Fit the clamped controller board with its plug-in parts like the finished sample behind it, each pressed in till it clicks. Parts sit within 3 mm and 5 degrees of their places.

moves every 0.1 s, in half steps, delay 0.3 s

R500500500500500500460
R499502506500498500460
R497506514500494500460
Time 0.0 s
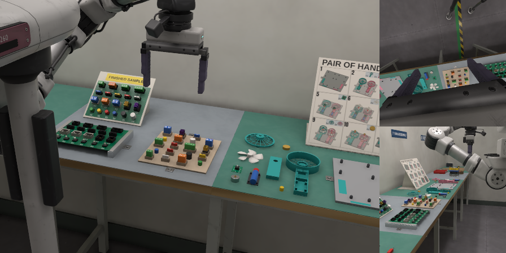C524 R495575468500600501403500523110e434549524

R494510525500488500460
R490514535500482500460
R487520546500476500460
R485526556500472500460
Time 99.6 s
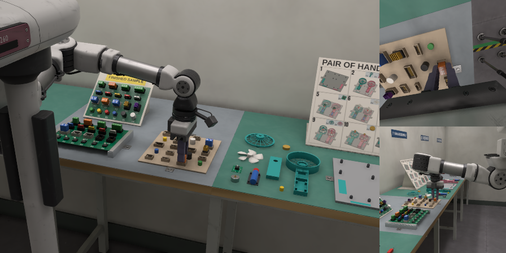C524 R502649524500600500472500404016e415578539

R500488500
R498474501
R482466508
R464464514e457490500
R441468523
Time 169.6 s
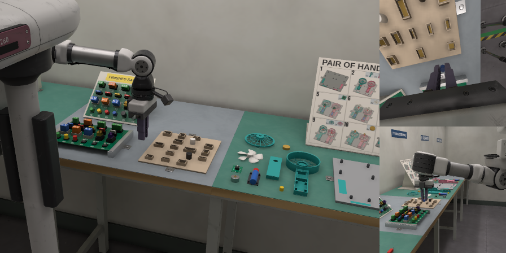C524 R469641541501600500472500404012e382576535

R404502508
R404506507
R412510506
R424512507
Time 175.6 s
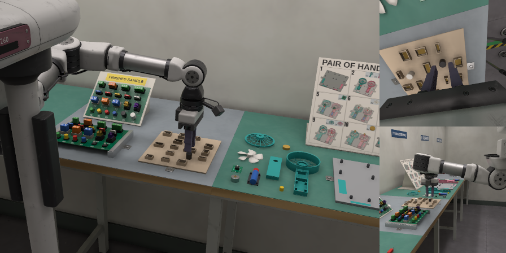C524 R507645534500600500472500404027e418579539

hold
hold
R500514500
R500528500
R500528500
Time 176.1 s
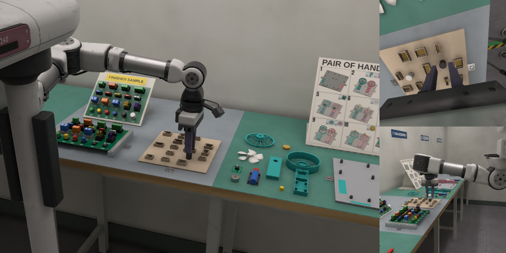C524 R507646534500600500472500404027e418579539

R500518500
R500510500
hold
hold
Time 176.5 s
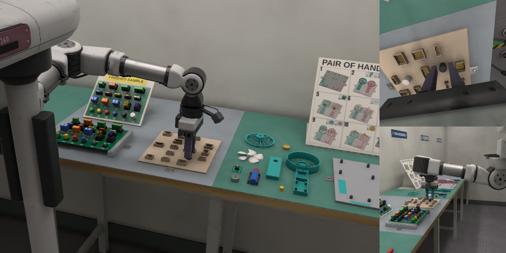C524 R507651534500600500472500404027e419581539

R500500500500500500473
hold
hold
hold
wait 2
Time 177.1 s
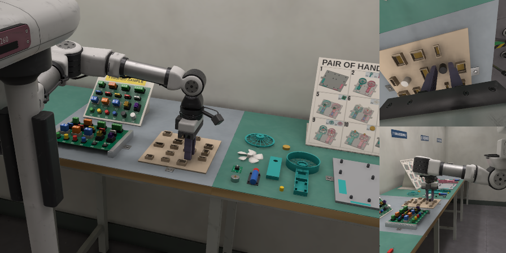C524 R507652534500600500472500404027e419582539

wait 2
R498488500
R494476501
R479468503
R460466505
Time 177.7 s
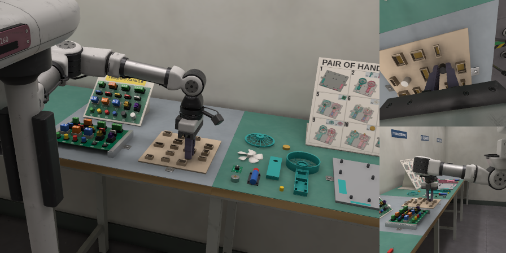C524 R507652534500600500472500404017e419582539

R440466509
R424470509
R411478510
R403486512
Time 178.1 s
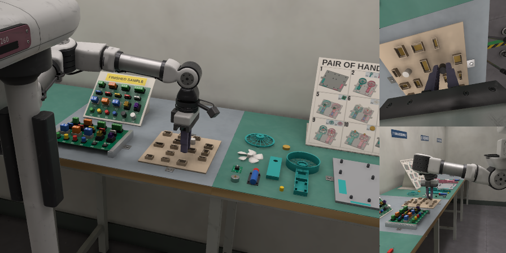C524 R502645534501600500472500404017e413578539

R398492513e401500483
R398496513
R399500511
R399502511
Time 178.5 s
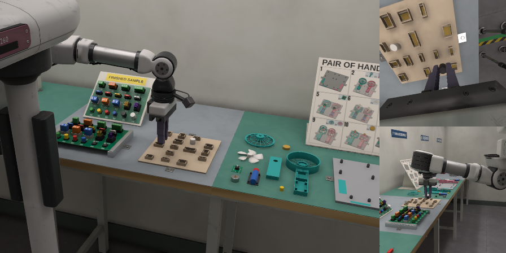C524 R483640536501600500472500404017e394575538

R398504513
R400504514
R409504512
R420506510
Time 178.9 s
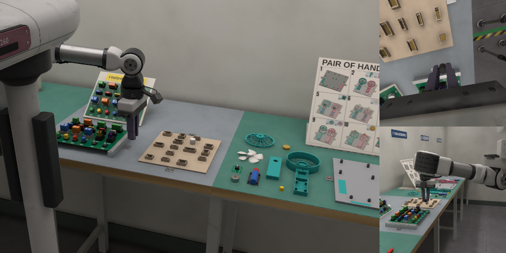C524 R461640538501600500472500404017e372575531

R435510507
R452512505
R472512504
R489512502
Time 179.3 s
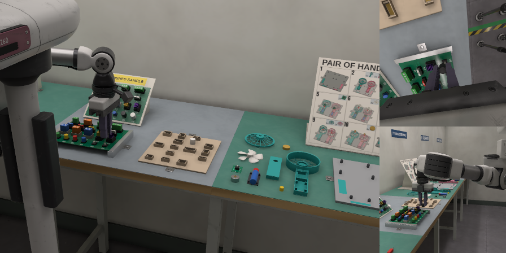C524 R441641541501600500472500404017e354576521

R498508501
hold
R500500500
hold
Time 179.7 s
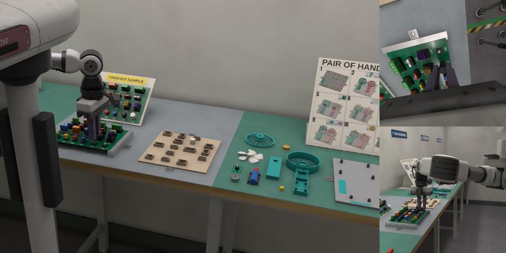C524 R434644541500600500472500404017e349578517

hold
R500504500
R500508500
R500512500
R500514500
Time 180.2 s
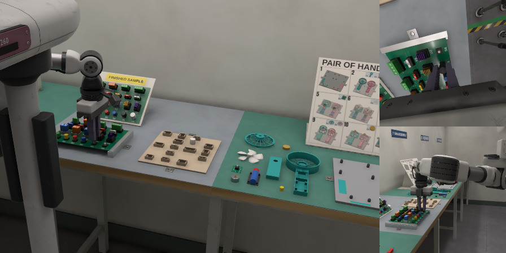C524 R434644542500600500472500404017e349578517

R500514500
R498516500
R498522500
R498528500
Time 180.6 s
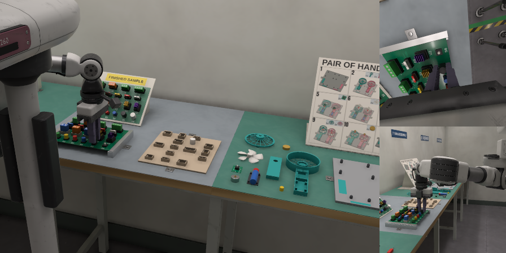C524 R434646542500600500472500404017e349579517

R498530500
hold
R498520500
R498510500
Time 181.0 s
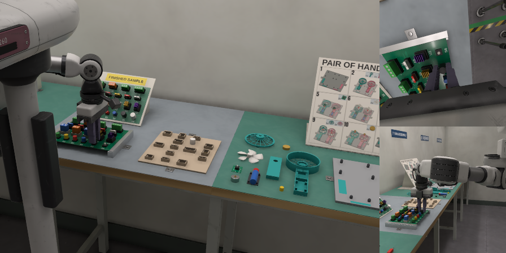C524 R434646542500600501472501404017e349579517

R500504500
R500500500
hold
R500498500
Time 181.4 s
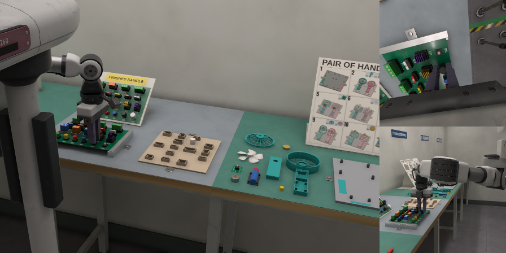C524 R434646542500600500472501404017e349579517

hold
hold
hold
R500498500500500500510
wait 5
R500494500
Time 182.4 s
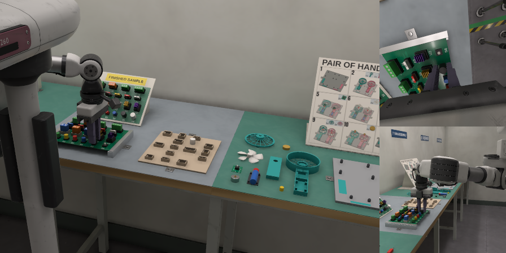C524 R434646542500600501472501404026e349579517

R500484500
R514478503
R536480506
R561484512
R578490516
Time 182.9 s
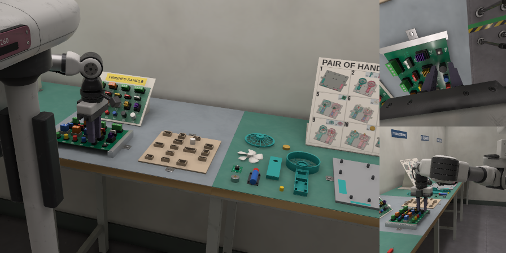C524 R434644542500600500472500404027e349578517

R592494519
R600496521
R604498522
R606500520
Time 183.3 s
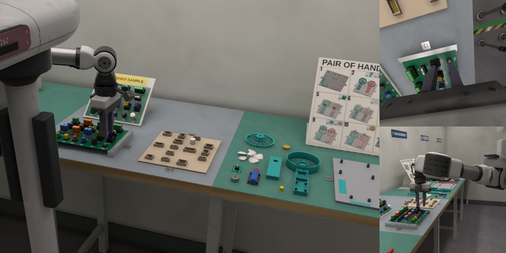C524 R446641544500600500472500404027e359576524

R606500520
R604500520
R604502522
R604504522
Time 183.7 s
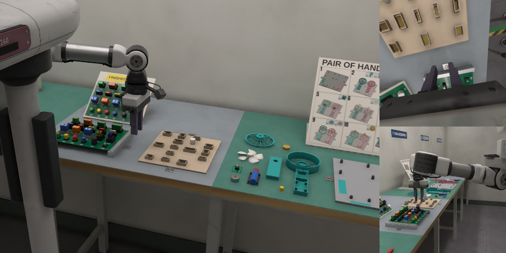C524 R468640549500600500472500404027e381576535

R598508521
R588510518
R572512517
R557516513
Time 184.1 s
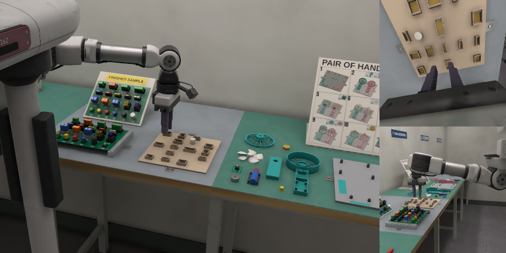C524 R491641554500600500472500404027e404578539

R537518509
R518518504
R503512503
R500506500500500500500
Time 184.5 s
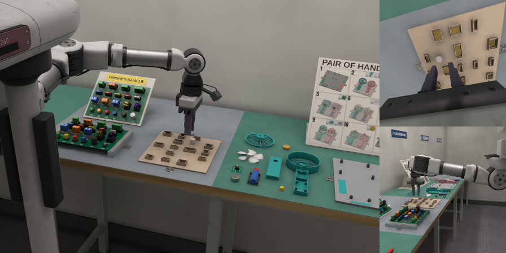C524 R508643558500600500473500404027e421581539

R500502500
hold
hold
hold
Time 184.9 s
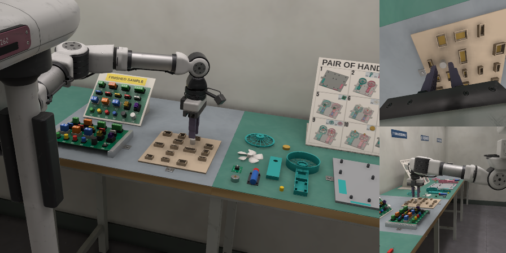C524 R510646559500600500473500404027e423582539

R500514500
R500528500
R500528500
R500518500
R500508500
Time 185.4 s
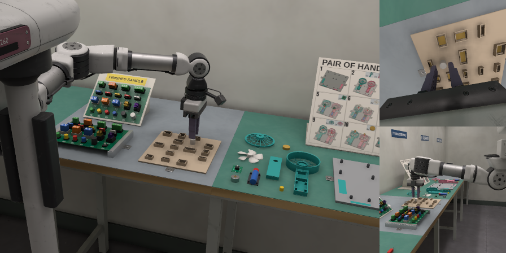C524 R510647559500600500473500404027e423583539

hold
R500500500500500500474
hold
hold
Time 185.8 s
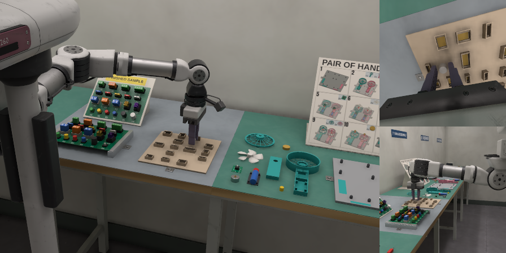C524 R510651559500600500472500404027e423585539

hold
hold
hold
hold
hold
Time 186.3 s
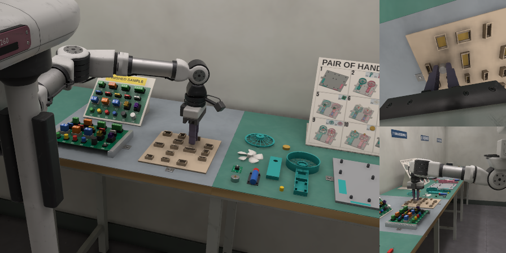C524 R510651559500600500472500404017e423585539

R498490500
R496476499
R484464496
R471460493
R450460486
R431466480
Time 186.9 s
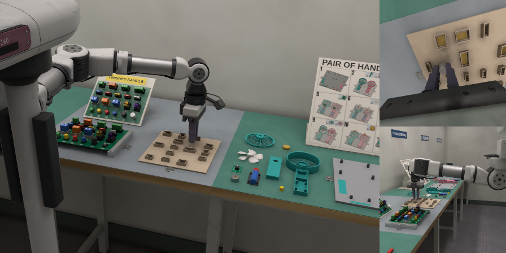C524 R510649558500600500472500404016e423584539

R417480479
R407492476e406494497
R403498474
R403500474
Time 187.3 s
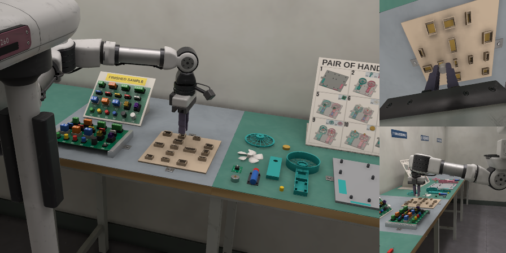C524 R499641555500600501472501404016e412578539

R403500475
R403500475
R403500474
R405502474
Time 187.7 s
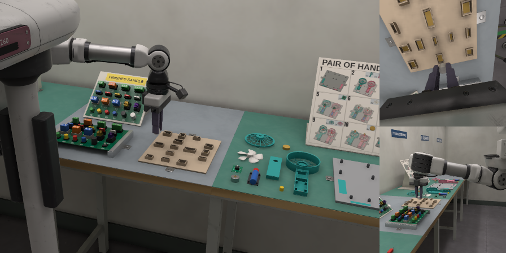C524 R479640549500600501472501404016e390576537

R411504475
R423508480
R440510484
R456512488
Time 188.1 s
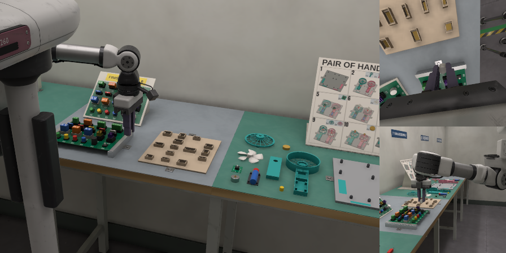C524 R458640543500600501473501404016e370575530

R475514494
R490514500
R498510500
hold
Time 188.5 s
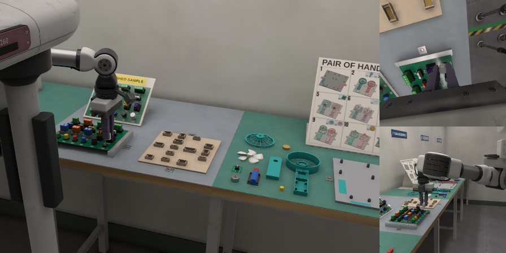C524 R444642539500600500472500404016e357576523

hold
hold
hold
R500502500
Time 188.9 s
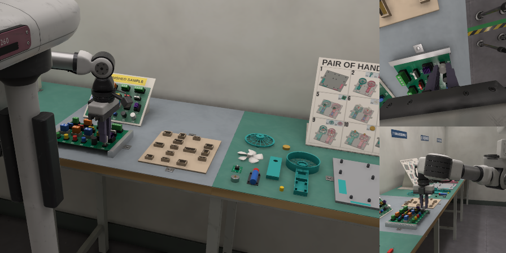C524 R443644539500600500472500404016e356577522

R500506500
R500512500
R500514500
R500516500
R500516500
R498522500
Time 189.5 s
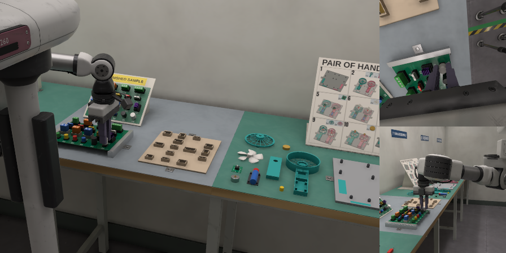C524 R443646539500600500472500404016e356578522

R498526500
R498528500
hold
R498520500
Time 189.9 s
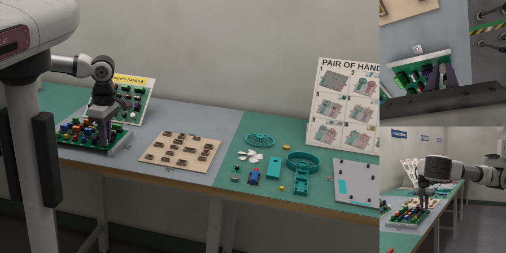C524 R443646539500600501472501404016e356578522

R498510500
R500504500
R500500500
R500498500
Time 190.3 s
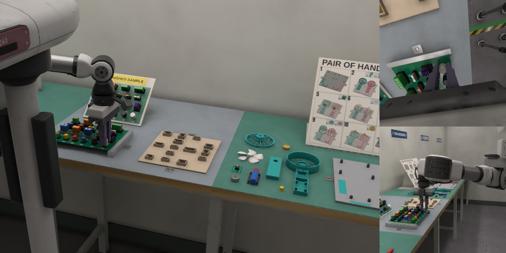C524 R443646539500600501472501404016e356578522

hold
hold
hold
hold
R500498500500500500510
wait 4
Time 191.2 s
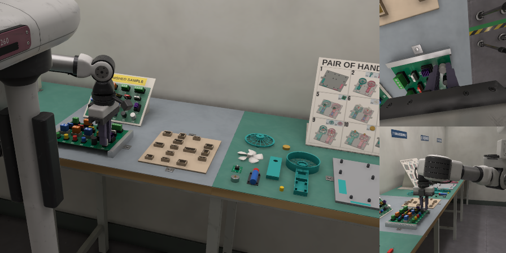C524 R443646539500600500472500404016e356578522

hold
R500494500
R500482500
R500466500
R500452500
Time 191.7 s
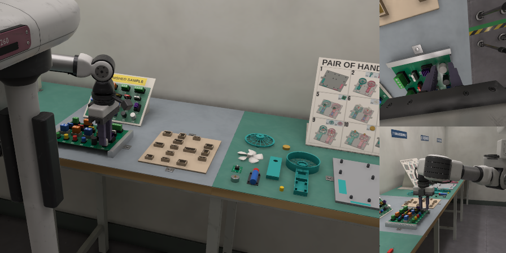C524 R443646539500600500472500404026e356578522

R503438503500500500540
R509422506498500500540
R514416511498500500540
R521418517500500500540
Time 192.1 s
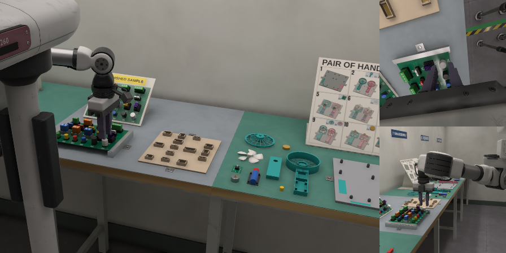C524 R443639539500600500472500404026e356574521

R524430520500500500540
R522446520500500500540
R517462516500500500540
R513476513500500500527
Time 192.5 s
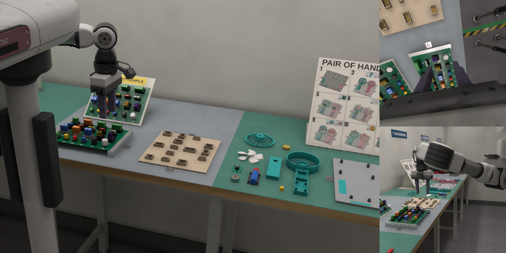C524 R446622542500600500473500404055e359567521

R508488508
R503496503
hold
hold
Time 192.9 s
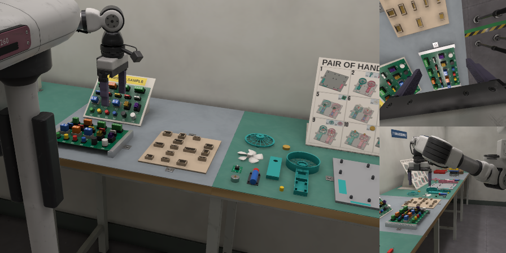C524 R449612546500600500473500404110e364563523

hold
hold
hold
hold
